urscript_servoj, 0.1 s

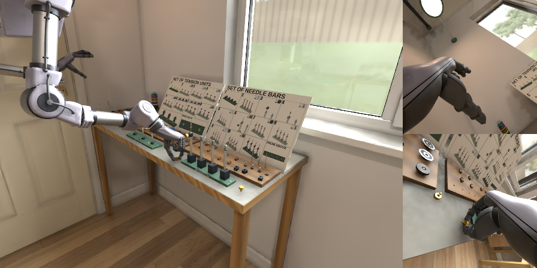R joints -23 9 95 -36 -52 55, 316 -420 16, -7 -25 -97, 81 -59 9, 3, tips 15 33 124, 21 58 125, 5 44 68, -12 41 61, -27 39 55. L joints -58 15 135 1 28 -1, 289 257 330, 92 -15 -37, -34 20 -92, 96, tips 15 12 123, 26 -105 124, 5 -106 125, -16 -106 122, -40 -102 103. Torso joints 651. Base. Camera -230 -1058 434, 69 64 -35, 68 -73 1
servoj([-0.3940, 0.1589, 1.6607, -0.6298, -0.9096, 0.9557]) # right
rq_move(247) # right
set_thumb([0.015, 0.033, 0.124]) # right
set_index([0.021, 0.058, 0.125]) # right
set_middle([0.005, 0.044, 0.068]) # right
set_ring([-0.012, 0.041, 0.061]) # right
set_little([-0.027, 0.039, 0.055]) # right
servoj([-1.0065, 0.2573, 2.3607, 0.0139, 0.4934, -0.0139]) # left
rq_move(0) # left
set_thumb([0.015, 0.012, 0.123]) # left
set_index([0.026, -0.105, 0.124]) # left
set_middle([0.005, -0.106, 0.125]) # left
set_ring([-0.016, -0.106, 0.122]) # left
set_little([-0.040, -0.102, 0.103]) # left
set_torso([0.651])
set_base([0.000, 0.000, 0.0000])

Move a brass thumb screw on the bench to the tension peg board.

servoj([-0.4138, 0.1412, 1.7002, -0.6386, -0.8942, 0.9108]) # right
rq_move(255) # right
set_thumb([0.016, 0.037, 0.123]) # right
set_index([0.022, 0.056, 0.124]) # right
set_ring([-0.011, 0.041, 0.061]) # right
servoj([-1.0076, 0.2589, 2.3617, 0.0171, 0.4935, -0.0167]) # left
set_base([0.000, 0.000, -0.0001])
